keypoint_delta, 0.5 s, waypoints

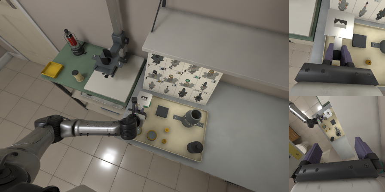R 144 106 308, -12 99 12, 61 -2 79, 94. L -28 701 222, 23 71 67, 95 0 -32, 22. Base. Head 24 66. Camera 817, 0 91 41, 100 0 0

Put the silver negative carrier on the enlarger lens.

R500500500 L318442540481498508523498494 B500500500
